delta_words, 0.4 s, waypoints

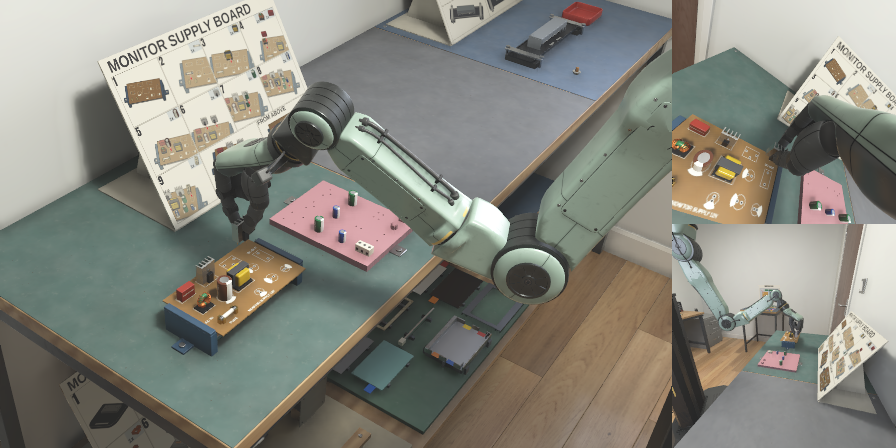R -99 772 1053, -2 100 3, -75 -3 66, 0, tips 20 44 148, 22 70 150, 8 54 76, -13 52 67. Camera 876, 3 59 81, 100 -6 0

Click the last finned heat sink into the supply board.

R left 17 down 13 near 28 tipaway 0 open 1t501513496i501488496m500500500r500500500
